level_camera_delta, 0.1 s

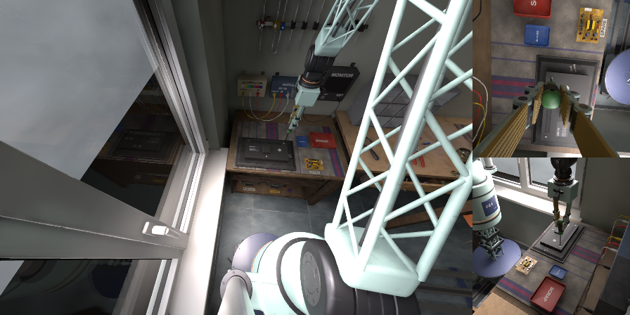R 317 637 638, 0 100 0, -14 0 -99, 31. Camera 882, 0 84 54, 100 0 0

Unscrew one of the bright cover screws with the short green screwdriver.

R500500499500542500470
